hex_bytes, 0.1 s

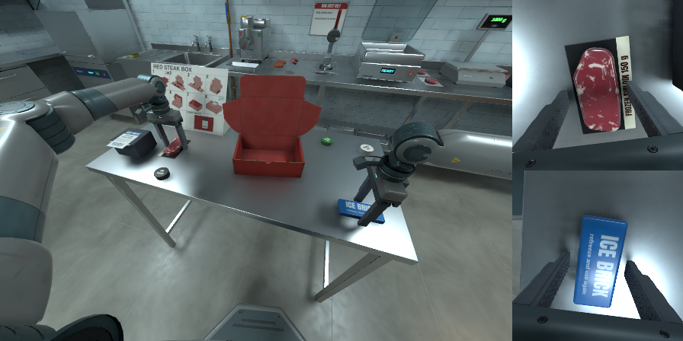R 333 472 295, 0 100 0, 26 0 97, 80. L -368 472 637, 0 100 0, -97 0 24, 84. Base. Head 4 45. Camera 488, 0 71 71, 100 0 0

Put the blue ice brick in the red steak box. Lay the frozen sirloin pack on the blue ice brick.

7FD7F87F6800800800B0F7FD8027F8800800800A88800800800800800
